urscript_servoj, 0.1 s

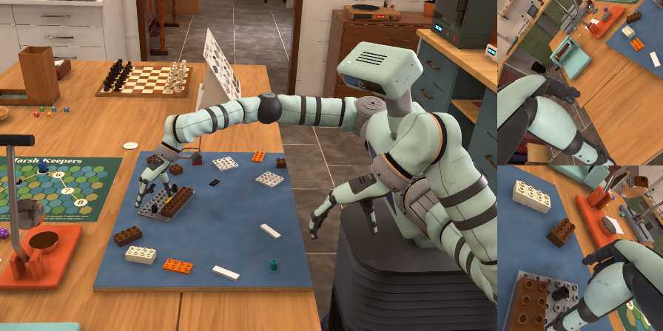R joints 110 33 -77 48 110 -60 19, 756 -18 67, 1 4 -100, 80 60 3, 60, tips 12 -10 103, 13 89 104, 5 37 63. L joints -24 94 98 113 151 -130 75, 369 422 303, 0 0 -100, -100 0 0, 81, tips 13 10 103, 18 -89 104, 3 -90 105. Torso joints 94. Base. Camera 566 1036 775, -5 -87 -50, -100 4 3
servoj([1.9216, 0.5726, -1.3435, 0.8403, 1.9237, -1.0432, 0.3286]) # right
rq_move(66) # right
set_thumb([0.012, -0.010, 0.103]) # right
set_index([0.013, 0.089, 0.104]) # right
set_middle([0.005, 0.037, 0.063]) # right
servoj([-0.4126, 1.6479, 1.7111, 1.9724, 2.6344, -2.2671, 1.3006]) # left
rq_move(0) # left
set_thumb([0.013, 0.010, 0.103]) # left
set_index([0.018, -0.089, 0.104]) # left
set_middle([0.003, -0.090, 0.105]) # left
set_torso([0.094])
set_base([0.000, 0.000, 0.0000])

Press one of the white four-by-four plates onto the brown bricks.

servoj([1.9237, 0.5956, -1.3461, 0.8763, 1.9198, -1.0456, 0.3476]) # right
rq_move(77) # right
set_thumb([0.012, -0.006, 0.104]) # right
set_index([0.012, 0.085, 0.105]) # right
servoj([-0.4127, 1.6481, 1.7119, 1.9730, 2.6350, -2.2676, 1.3017]) # left
set_base([0.000, 0.000, 0.0004])
